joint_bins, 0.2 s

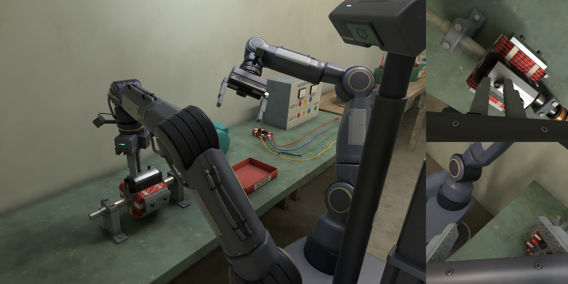R joints 11 18 44 72 24 98 75, 348 -29 330, -36 71 -60, 66 65 37, 110. L joints -10 25 1 67 -20 91 -134, 510 224 169, 0 0 -100, 57 -82 0, 17. Torso joints 317. Base. Camera -183 600 599, 65 -64 -41, -70 -71 1

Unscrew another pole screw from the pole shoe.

128 128 128 128 128 128 128 255 131 129 133 127 126 129 47 39 128 128 128 128
